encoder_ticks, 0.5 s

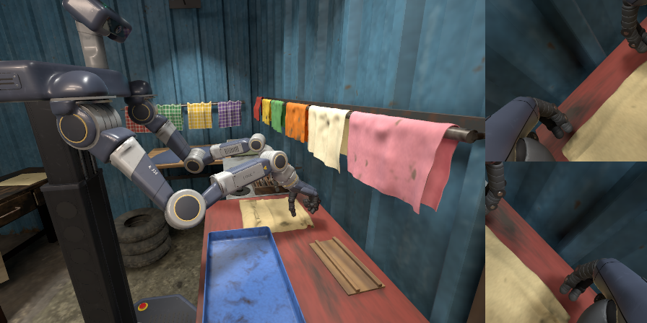R joints 14 47 -45 63 21 -62 17, 656 -94 876, 2 0 -100, 98 20 2, 53, tips 15 13 124, 23 81 125, 6 80 126, -10 40 67, -22 39 60. L joints 6 42 -27 65 13 -65 7, 651 98 877, 2 -1 -100, -98 21 -2, 53, tips 14 -13 124, 23 -80 125, 7 -81 125, -10 -40 66, -22 -39 60. Torso joints 611. Base. Camera 384 -801 1290, 9 95 -29, 99 -11 -5
2202,2587,1531,2769,2290,1342,2240,53,15,13,124,23,81,125,6,80,126,-10,40,67,-22,39,60,2113,2527,1743,2787,2201,1306,2133,53,14,-13,124,23,-80,125,7,-81,125,-10,-40,66,-22,-39,60,611,0,0,2048

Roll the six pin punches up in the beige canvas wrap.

2202,2583,1509,2737,2294,1381,2247,53,15,13,124,23,80,125,6,80,126,-10,39,66,-21,39,60,2104,2525,1743,2742,2200,1350,2130,53,15,-12,124,23,-81,125,7,-81,125,-10,-41,66,-21,-39,59,611,0,0,2048
